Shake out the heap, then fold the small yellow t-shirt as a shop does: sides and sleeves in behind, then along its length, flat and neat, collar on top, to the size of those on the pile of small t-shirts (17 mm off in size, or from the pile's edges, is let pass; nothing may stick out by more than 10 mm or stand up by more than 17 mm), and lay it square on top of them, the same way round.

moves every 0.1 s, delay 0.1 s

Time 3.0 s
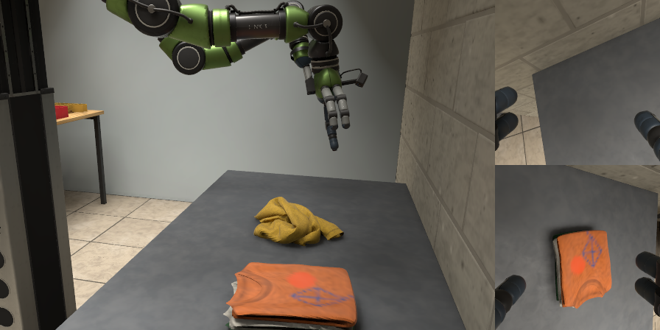C515 R546539466511581443487444418092t500447646i512556648m488556647e451479479 L559522577564577497450538422096t500556645i512443647m488443647e451503587

R504489528508520490500t500499500i500502499m500500499 L494479510490490500500t500492501i500505501m500505501
R504489529509520490500i500502499m500500499 L493479510491490500500t500497501i500501500m500501500
R504488530510520490500t500501500i500500499m500499500 L492480509491491500500t500496500i500504500m500504500
R504488532511520491500t500506500i500496500m500496501 L492479509490491500500t500502499i500499499m500499499
R503488533512520491500t500502500i500496500 L491479509490491500500t500500499i500500499m500500499
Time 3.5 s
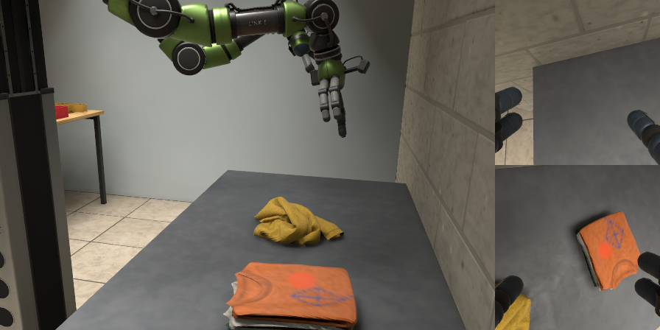C515 R548535478507586450458457420092t500446646i512557646m488555646e450479482 L557514581564577496461527412086t500550646i512447647m488447647e450504590

R503488534513519491500t500503500i500496500m500496500 L491479509490491501500t500501500i500500499m500500499
R503489536513519491500t500506500i500494501m500493500 L490479508490492501500t500498500i500502500m500502500
R504488537514518491500t500501500i500499500m500499500 L490480508490493501500t500499500
R504488537515518492500t500504500i500495500m500497500 L489480508490493501500t500497500i500503500m500503500
R504486538516518492500t500499500i500500499m500499500 L489480507490493501500t500494500i500505500m500505500
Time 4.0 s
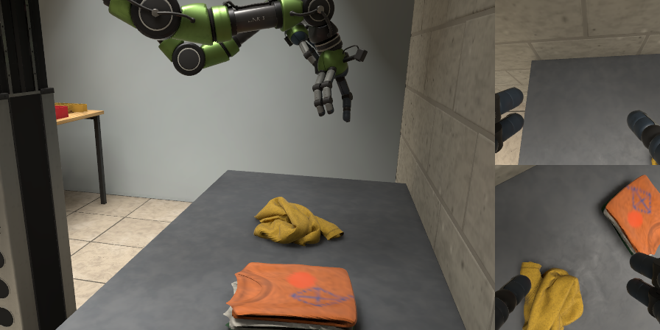C515 R550531492506593464434476429081t500452646i512551647m488549647e449480486 L554507585564577492471514405085t500550645i512448646m488448646e449504593

R503487538516517493500t500499500i500498500m500499500 L488480506491493501500t500498500i500502500m500502500
R503487535515515494500i500498500 L489482505492494501500t500501500i500502500m500502500
R502489530513512495500 L490485504493496501500
R501490524510509496500i500499500 L492488503494497501500
R501493516507506497500 L494491502
